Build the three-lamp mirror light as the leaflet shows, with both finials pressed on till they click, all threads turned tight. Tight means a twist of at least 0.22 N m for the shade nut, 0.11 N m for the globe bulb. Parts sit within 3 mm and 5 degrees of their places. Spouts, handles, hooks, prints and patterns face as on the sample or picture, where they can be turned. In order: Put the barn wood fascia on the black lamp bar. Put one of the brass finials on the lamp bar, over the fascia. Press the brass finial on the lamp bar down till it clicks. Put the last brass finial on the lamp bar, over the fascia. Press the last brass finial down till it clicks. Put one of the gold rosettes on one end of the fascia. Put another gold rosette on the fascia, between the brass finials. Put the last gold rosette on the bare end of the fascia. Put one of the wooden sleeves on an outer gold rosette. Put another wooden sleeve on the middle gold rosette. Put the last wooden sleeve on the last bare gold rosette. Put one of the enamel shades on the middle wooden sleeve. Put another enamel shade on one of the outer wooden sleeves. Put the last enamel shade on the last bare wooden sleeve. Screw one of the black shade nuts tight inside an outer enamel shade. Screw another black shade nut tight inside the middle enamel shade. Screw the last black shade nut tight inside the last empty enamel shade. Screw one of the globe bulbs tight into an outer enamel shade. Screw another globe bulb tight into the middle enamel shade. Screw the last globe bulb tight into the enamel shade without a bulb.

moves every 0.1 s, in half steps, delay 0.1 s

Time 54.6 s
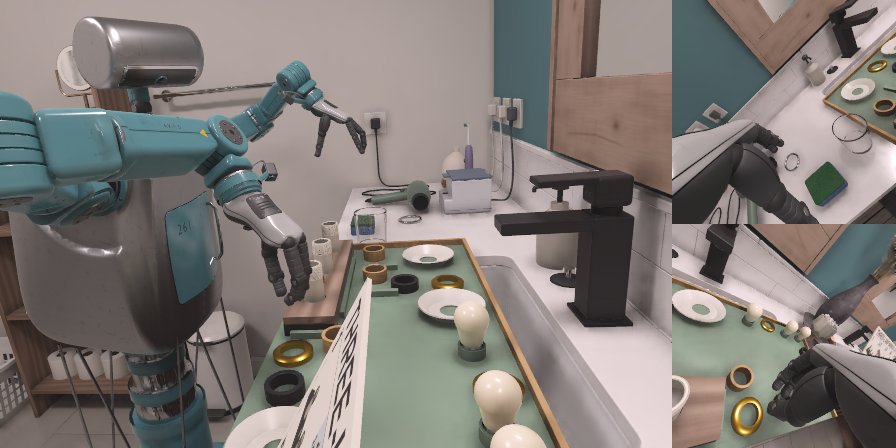C516 R476563389500600501567501426021t516530625i524565627m506565626e423505344 L500536544500600500401500513096t515512623i521394624m504394625e437515603

R497544499500510500500t500481500i500517499m500518500
R497546499500512500500t500483500i500515500m500516500
R498538501i500510500
R500528500497504499500
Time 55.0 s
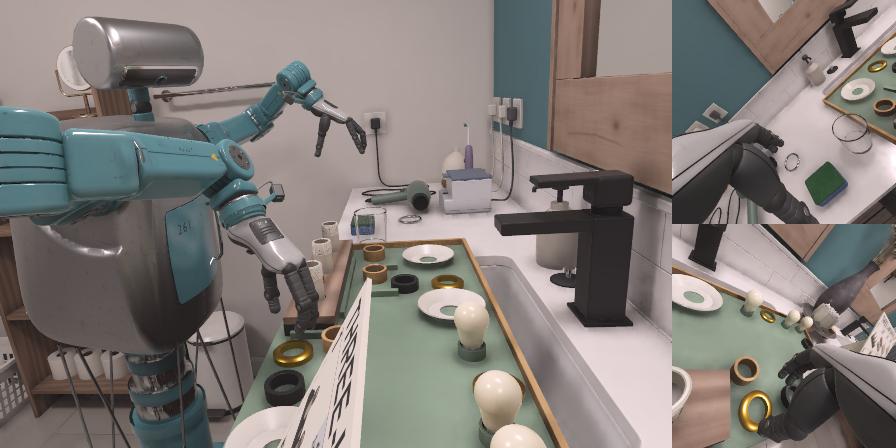C516 R476572389500600501561501421064t515508625i524587626m507587626e426508345 L500536544500600500401500513096t515512623i521394624m504394625e437515603

R500516500
hold
hold
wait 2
R500510500503500501500
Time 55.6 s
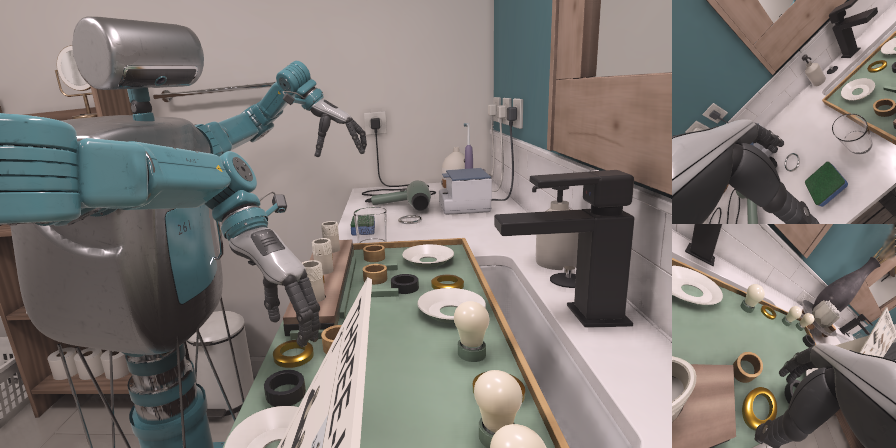C516 R476575389500600499561499421070t515504625i524589626m507589626e429510346 L500536544500600500401500513096t515512623i521394624m504394625e437515603

R501522502e506502501
R500536500
R500540500
R500534500
